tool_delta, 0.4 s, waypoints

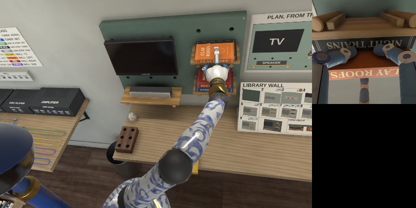R 152 633 816, 13 -5 99, -85 -51 9, 51, tips 0 -24 146, 25 14 146, -41 25 145. Base. Camera 1186, -13 73 67, 98 18 0

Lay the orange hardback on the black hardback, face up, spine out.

R509495498500500500509t500481500i509506500m508494501
